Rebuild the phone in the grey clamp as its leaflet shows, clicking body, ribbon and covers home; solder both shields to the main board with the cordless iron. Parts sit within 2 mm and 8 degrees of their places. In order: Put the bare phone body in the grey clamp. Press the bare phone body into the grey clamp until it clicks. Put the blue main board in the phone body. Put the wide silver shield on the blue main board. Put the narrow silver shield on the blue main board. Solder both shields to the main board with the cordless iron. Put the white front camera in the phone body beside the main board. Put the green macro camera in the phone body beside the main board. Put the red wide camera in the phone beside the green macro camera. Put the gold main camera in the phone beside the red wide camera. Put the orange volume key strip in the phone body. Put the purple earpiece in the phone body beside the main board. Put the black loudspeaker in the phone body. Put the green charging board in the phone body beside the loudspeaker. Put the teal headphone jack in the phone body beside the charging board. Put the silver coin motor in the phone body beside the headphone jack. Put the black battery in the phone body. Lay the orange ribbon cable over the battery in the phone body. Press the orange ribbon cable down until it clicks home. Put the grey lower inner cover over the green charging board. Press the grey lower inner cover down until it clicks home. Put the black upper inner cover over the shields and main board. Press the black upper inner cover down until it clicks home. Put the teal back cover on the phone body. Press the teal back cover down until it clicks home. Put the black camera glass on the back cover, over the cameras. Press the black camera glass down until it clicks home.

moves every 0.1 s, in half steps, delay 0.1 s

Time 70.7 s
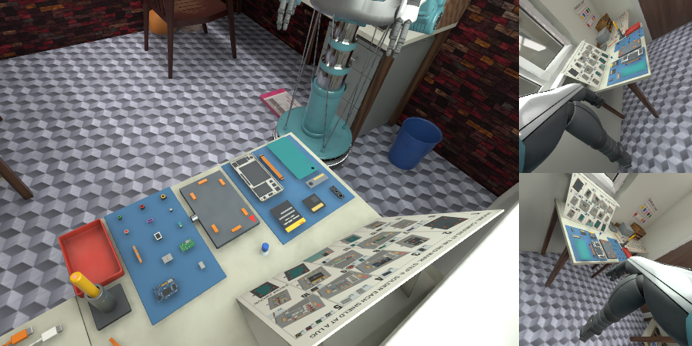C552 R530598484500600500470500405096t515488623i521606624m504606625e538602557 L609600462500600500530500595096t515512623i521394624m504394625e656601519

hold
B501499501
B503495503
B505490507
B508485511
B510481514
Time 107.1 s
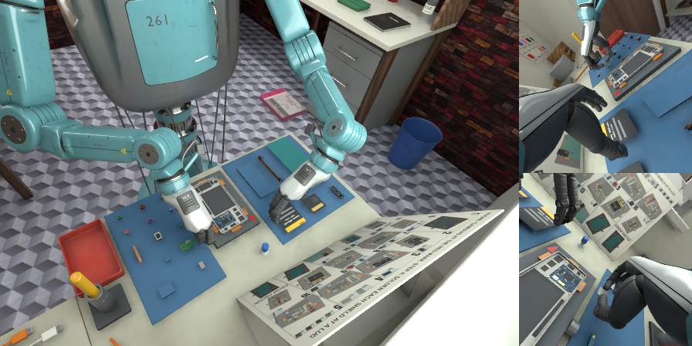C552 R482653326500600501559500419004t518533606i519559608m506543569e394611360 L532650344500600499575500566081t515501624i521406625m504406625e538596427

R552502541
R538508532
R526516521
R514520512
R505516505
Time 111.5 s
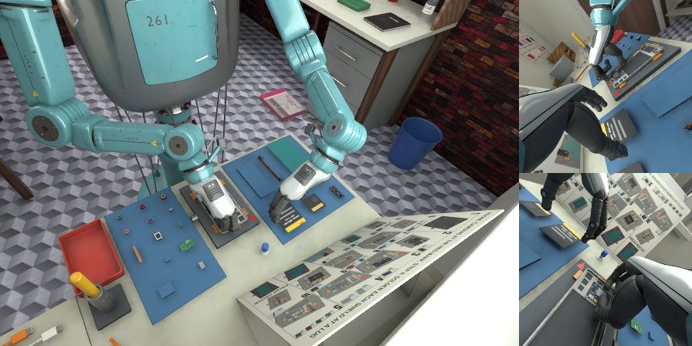C552 R493658335507600497559493419006t518531606i519561608m506543569e402614368 L532650344500600499575500566081t515501624i521406625m504406625e538596427

Rm500500504
R499492496t499499500i499501500m500500503
R496480491502500500500
R490474473501500502500m500500501
R480482446503500505500
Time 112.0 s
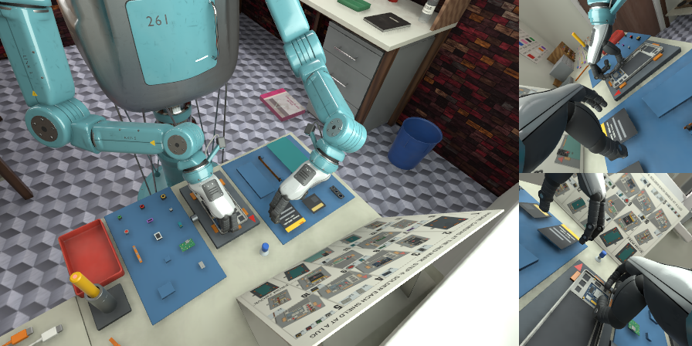C552 R492656334506600497559494419008t518530606i518564608m506543573e402614367 L532650344500600499575500566081t515501624i521406625m504406625e538596427

R471490423502500507500i500500499e489480450
R469494416502500507500e488478448
R471496423503500505500e490478456
R476500437503500505500
R481502450
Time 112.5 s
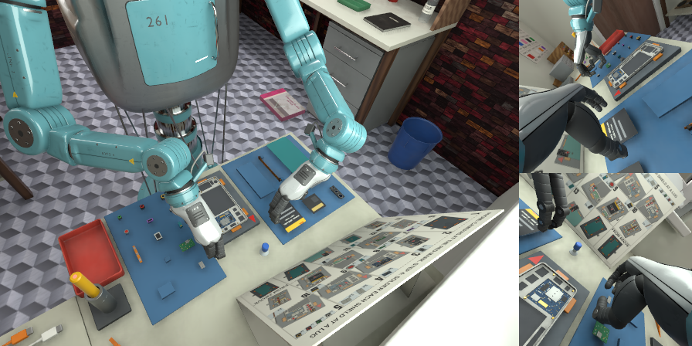C552 R486653316501600499559499419009t517530606i518564608m506543574e400609356 L532650344500600499575500566081t515501624i521406625m504406625e538597427

R488502466
R493502480
R496502491
hold
hold
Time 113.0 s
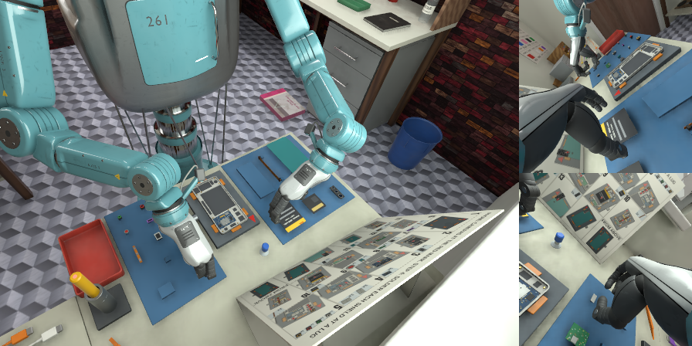C552 R482653308500600500559500419009t517530606i518564608m506543574e399607352 L532650344500600499575500566081t515501624i521406625m504406625e538596427

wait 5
R500512502
R501524504
R501530504
R500528502
R498522500
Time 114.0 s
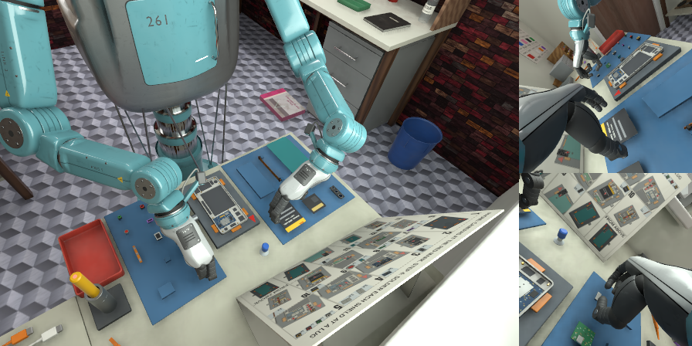C552 R483657308500600500559500419009t517530606i518564608m506543574e399608353 L532650344500600499575500566081t515501624i521406625m504406625e538596427

R500514500
hold
R500502500
hold
Rt500503500i500498500
Rt500505500i500495500
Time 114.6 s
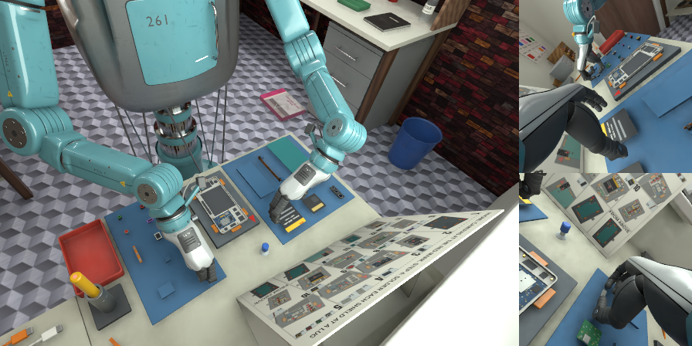C552 R482661308500600500559500419009t517530606i518564608m506543574e400608354 L532650344500600499575500566081t515501624i521406625m504406625e538596427

hold
Ri500495500
Rt500499500
Rt500499499i500498499
Rm500500498
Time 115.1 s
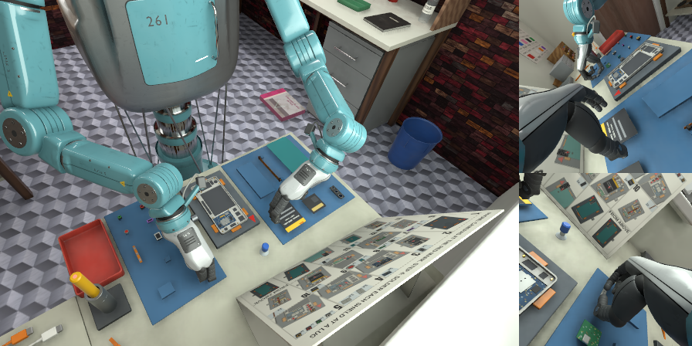C552 R482661308500600500559500419003t517533607i518560608m506543574e399608354 L532650344500600499575500566081t515501624i521406625m504406625e538596427

Rt500503499i500498499m500500497
Rm500500497
R500496500m500500497
R500490500t501502499
R500484500m500501498
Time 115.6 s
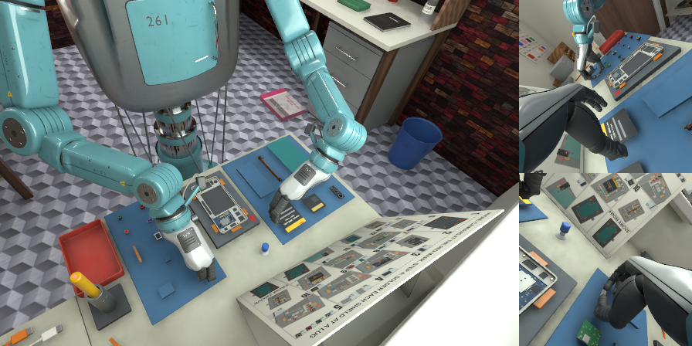C552 R482661308500600500559500419003t517533607i518559608m507543570e399608354 L532650344500600499575500566081t515501624i521406625m504406625e538596427

R500480500
R500480498
R500484498
R500492500
hold
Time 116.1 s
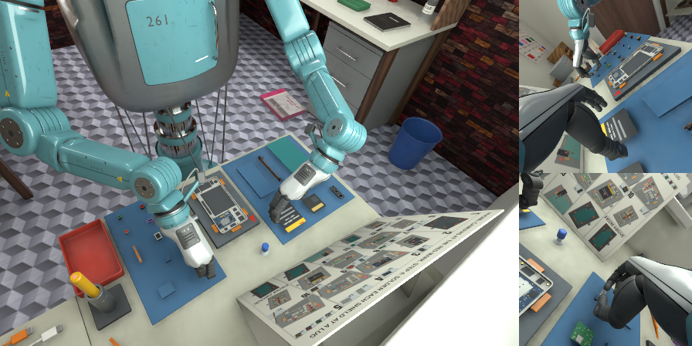C552 R482656308500600500559500419004t518533607i518559608m507544568e399608353 L532650344500600499575500566081t515501624i521406625m504406625e538596427

hold
hold
R504490509
R511484521
R521488542
R529494560502500500500
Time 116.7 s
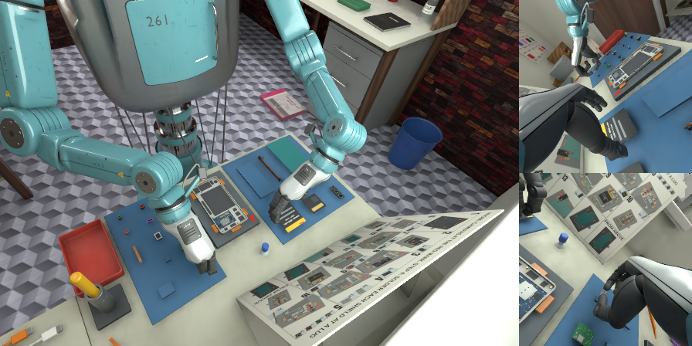C552 R483654310500600500559500419004t518533606i518559608m507544568e399608354 L532650344500600499575500566081t515501624i521406625m504406625e538596427

R536498572
R538500579e528514529
R537500577
R533502568
R525508551
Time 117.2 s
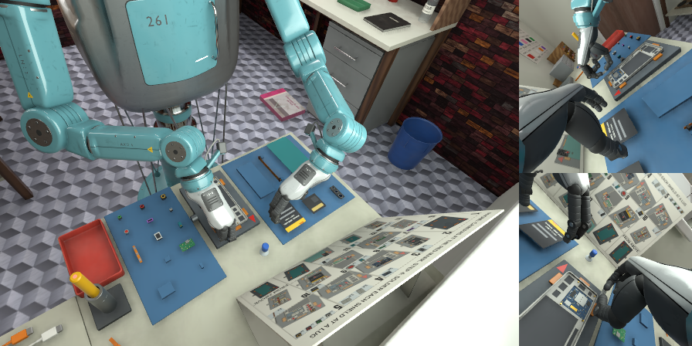C552 R492653329500600501559500419004t518533606i518559608m507544568e406612361 L532650344500600499575500566081t515501624i521406625m504406625e538596427

R518516537
R509518521
R502518507
hold
hold
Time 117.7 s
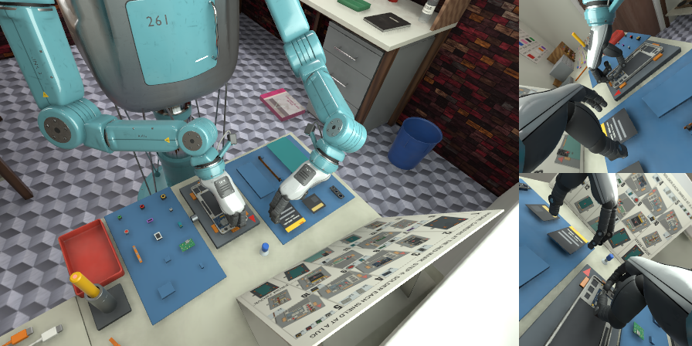C552 R496657337500600501559501419004t518533606i518559608m507544568e409614366 L532650344500600499575500566081t515501624i521406625m504406625e538596427

hold
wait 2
Rt499501499i501497498
hold
hold
R500504500492490498500
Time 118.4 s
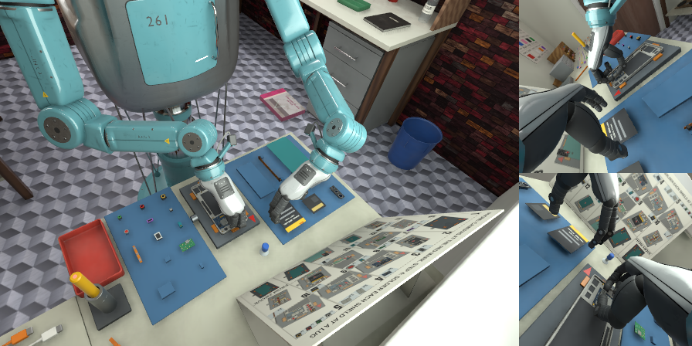C552 R496657337500600501559501419004t518533607i519559608m507544568e409614366 L532650344500600499575500566081t515501624i521406625m504406625e538596427

R501508502488484499500
R500506502490488500500
hold
hold
hold
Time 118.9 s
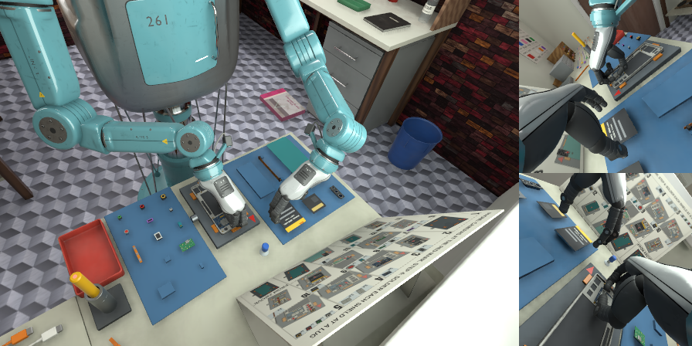C552 R496658337501600494565495425004t518533607i519559608m507544568e407614366 L532650344500600499575500566081t515501624i521406625m504406625e538596427

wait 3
R500500500509500498500
R500500500513500497500
R500500500511500498500
R500500500504500499500
hold
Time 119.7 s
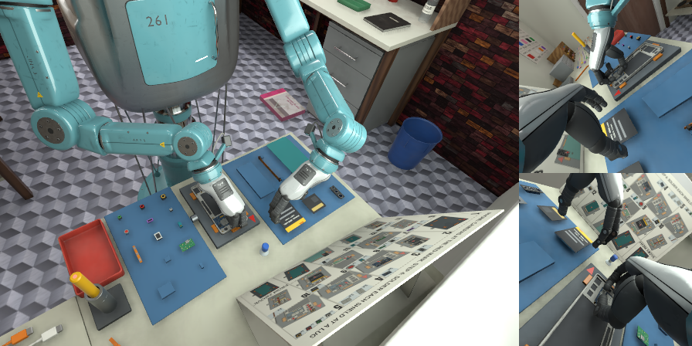C552 R497658338502600501565500424004t518533607i519559608m507544568e407613365 L532650344500600499575500566081t515501624i521406625m504406625e538596427

hold
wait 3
R500500500493500504500
R500500500487500509500
R500500500490500508500
R500500500
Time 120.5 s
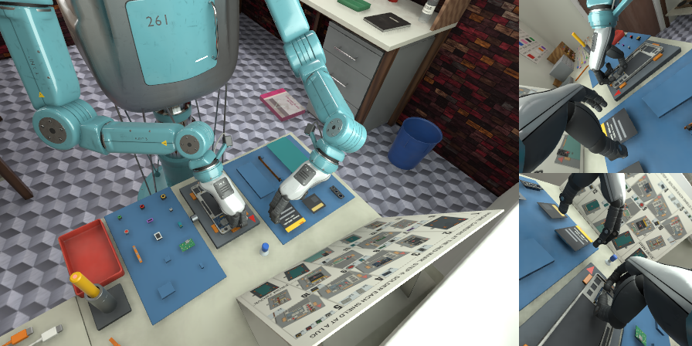C552 R496658337499600497565498424004t518533607i519559608m507544568e408613365 L532650344500600499575500566081t515501624i521406625m504406625e538596427

hold
hold
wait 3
R500500500501500494500
R500500500503500488500
R500500500502500490500
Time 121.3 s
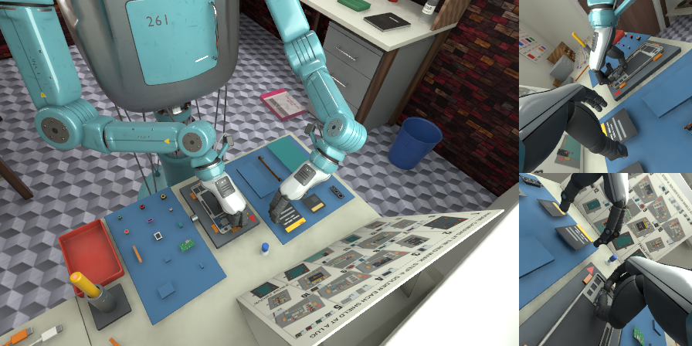C552 R496658337499600495565497424004t518533607i519559608m507544568e408614366 L532650344500600499575500566081t515501624i521406625m504406625e538596427

hold
hold
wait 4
Rt500501500i500499500
Rt499500500i500499500
Rt500499500i500501500
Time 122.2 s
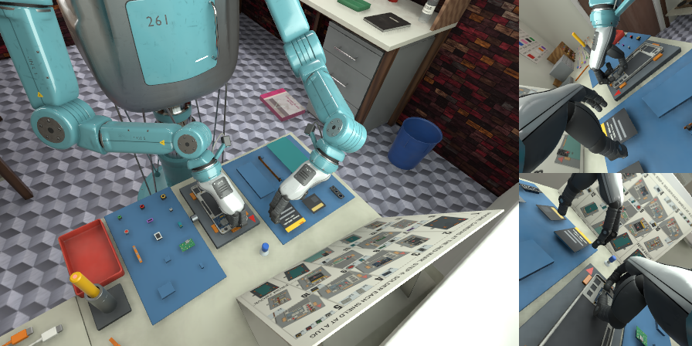C552 R497658337503600496565495424004t518533607i519559608m507544568e406614366 L532650344500600499575500566081t515501624i521406625m504406625e538596427

Rt500498500i500502499
Rt500497500i500503500
Rt500499500i499503500m500500502
R498490500500498500500m500500504
R497472497500496500500m500500505
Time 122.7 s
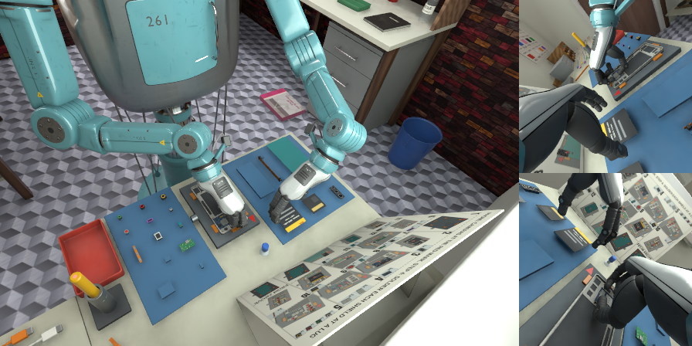C552 R497658337503600496565495424008t518530607i518562608m507544569e406614366 L532650344500600499575500566081t515501624i521406625m504406625e538596427

R485458484501492502500t499495500i499506500m500499503
R467452465503484505500t499491500i499511500m500500502e467480449
R456454454505480505500t499490500i499511500
R454462452505480503500t499493500
R462470462503486503500
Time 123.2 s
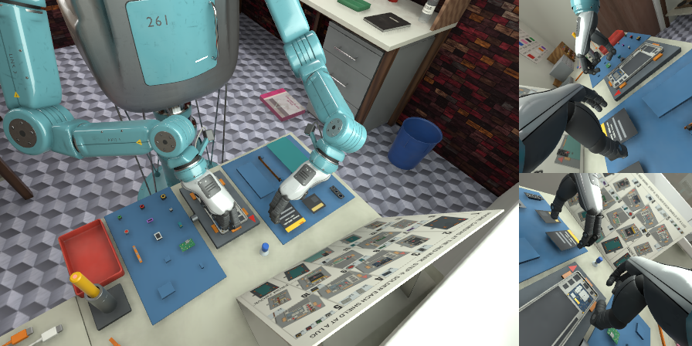C552 R489647330501600499574498433022t517522607i517573608m507544574e400610357 L531650344500600499575500566081t515501624i521406625m504406625e538597427

R474480473501492502500
R485488484502496500500
R494496492
hold
hold
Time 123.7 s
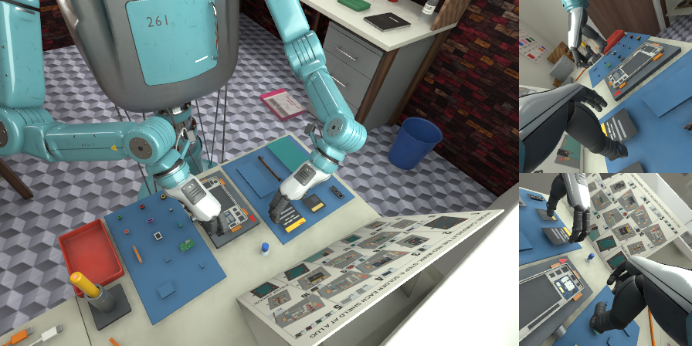C552 R484643325500600500578500438025t516520607i517575608m507544574e393606351 L532650344500600499575500566081t515501624i521406625m504406625e538597427

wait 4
Rt500499501i500501502m500500501
Rt501495508i500507510m499501512
Rt502485515i501519516m498510532
Rt499475515i503526513m499538547
Rt498475509i506521506m501559538
Rt499482502i506511501m502546520
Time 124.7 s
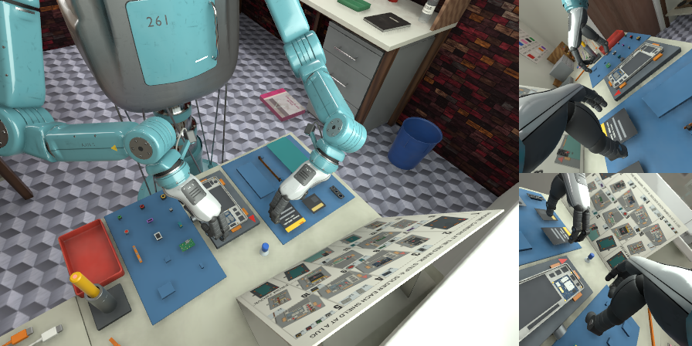C552 R484643325500600500578500437065t517500623i518599624m504563616e393606351 L532650344500600499575500566081t515501624i521406625m504406625e538597427

Rt499492499i505504500m502527502
Rm500512499
hold
R495496497500498500500t500510501i500492501m500492500
R488488491t500515501i500488501m500487500
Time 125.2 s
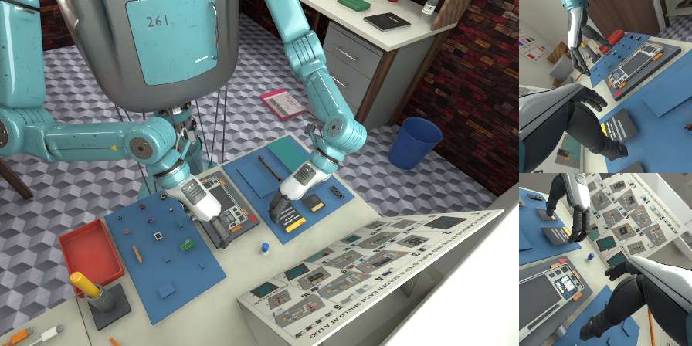C552 R484643325500600500578500438096t515488623i524605624m506605625e393606351 L532650344500600499575500566081t515501624i521406625m504406625e538597427

R479476485500496500500t500516501i500488500m500487500
R470466478500494500500t500513500i500489499m500488500
R460456472500492502500t500514500i500488500m500487500
R455448466500490500500t500514500i500487500m500488500
R451444463500490500500t500511500i500487500m500488500
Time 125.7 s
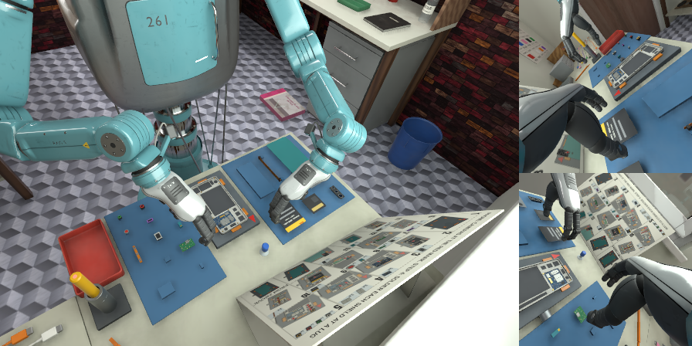C552 R476634319500600500581500442058t515511624i524585625m506584625e387602347 L532650344500600499575500566081t515501624i521406625m504406625e538597427

R449444463500490500500t500502500i500499500m500499500
R449444463500490500500t500502500i500499500m500499500
R450444461500490500500i500497500m500497500
R448446461502490500500t500501500i500497500m500498500
R446448458502488500500t500502500i500497500m500497500
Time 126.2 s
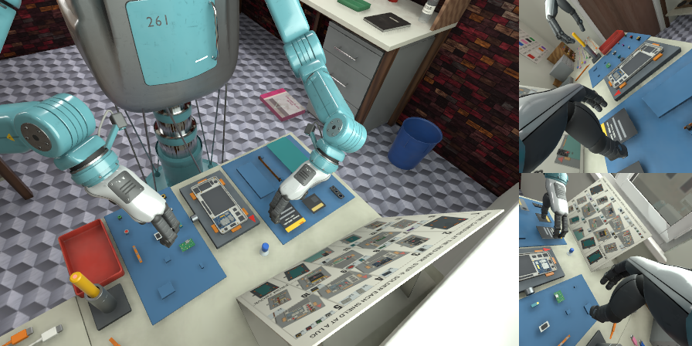C552 R463619309500600499587499450043t515518624i524577625m506576625e375591340 L532650344500600499575500566081t515501624i521406625m504406625e538597427

R445456454500490502500i500498500m500498500
R444470449500490502500t500503500m500499500
R447484448500490500500t500501500m500499500
R451496449500492500500t500503500i500499500m500499500
R459504455500494500500t500499500
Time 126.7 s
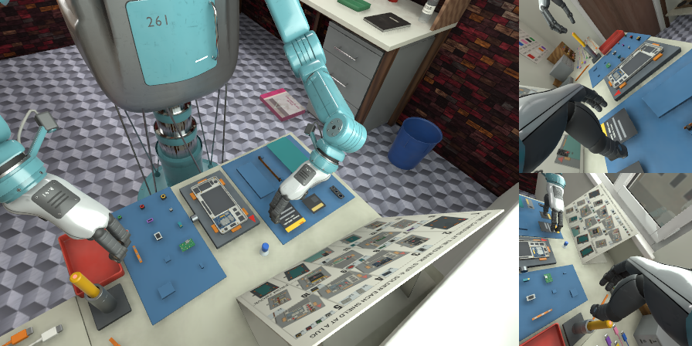C552 R448611296500600499591500459039t515520624i524574625m506574625e364579337 L532650344500600499575500566081t515501624i521406625m504406625e538597427

R468504463t500499500
R474504471
R482502479m500501500
R488502489
hold
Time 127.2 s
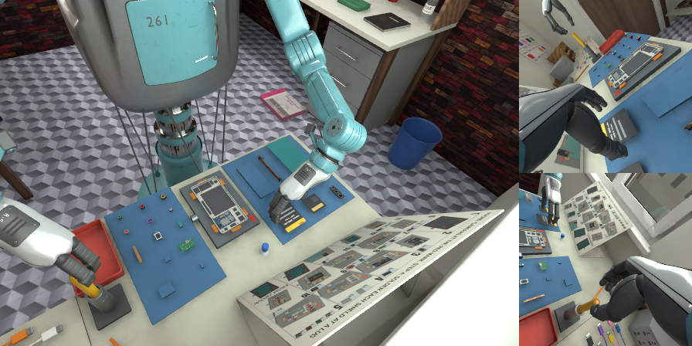C552 R441612288500600500592500461039t515520624i524574625m506574625e361576337 L532650344500600499575500566081t515501624i521406625m504406625e538597427

hold
hold
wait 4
R499512494
R498526489
R500540492
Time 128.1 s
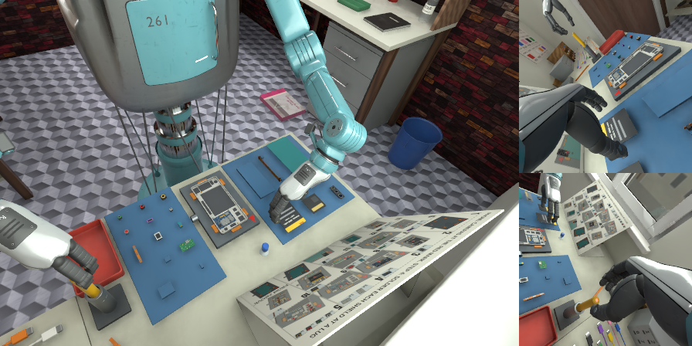C552 R440613288500600499592500460039t515520624i524574625m506574625e361576337 L532650344500600499575500566081t515501624i521406625m504406625e538597427

R499550496500502500500
R499554498
R500552500
R502546500
R500538500500500500500
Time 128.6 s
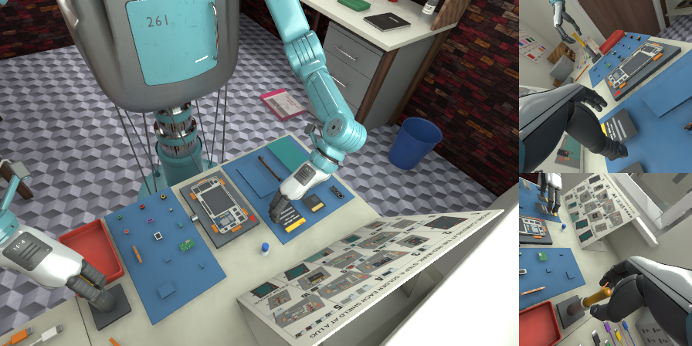C552 R440625287500600500591500460039t515520624i524574625m506574625e362581339 L532650344500600499575500566081t515501624i521406625m504406625e538597427

R500528500
R500518500
R500508500
hold
hold
